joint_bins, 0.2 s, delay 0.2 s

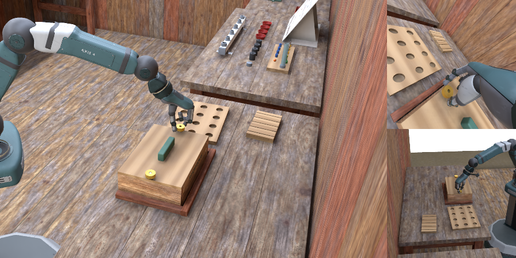R joints 19 22 88 33 0, 650 -190 106, 0 0 -100, 94 -33 0, 10, tips -2 28 124, 32 62 126, 6 44 70. Torso joints 469. Base. Camera 197 -1298 858, 35 77 -54, 92 -38 6

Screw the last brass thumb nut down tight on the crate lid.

128 128 128 128 128 0 130 127 128 127 128 127 128 128 128 128 128 128 128
